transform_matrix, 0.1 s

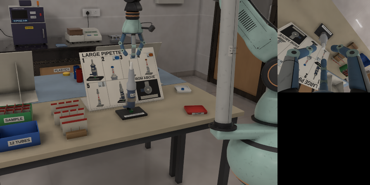R 297 497 299, 0 0 -100, -56 83 0, 45, tips 0 -31 147, 26 15 146, -26 15 146. Base. Camera -902 531 555, 94 -5 -35, -5 -100 1
matrix: -0.829 -0.559 0.004 0.297 -0.559 0.829 -0.001 0.497 -0.003 -0.004 -1.000 0.299; gripper: 0.045; thumb: 0.000 -0.031 0.147; index: 0.026 0.015 0.146; middle: -0.026 0.015 0.146
base: 0.000 0.000 0.000

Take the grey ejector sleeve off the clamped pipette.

matrix: -0.827 -0.562 0.003 0.297 -0.562 0.827 0.008 0.497 -0.007 0.005 -1.000 0.299; gripper: 0.046; index: 0.027 0.016 0.147; middle: -0.027 0.016 0.147
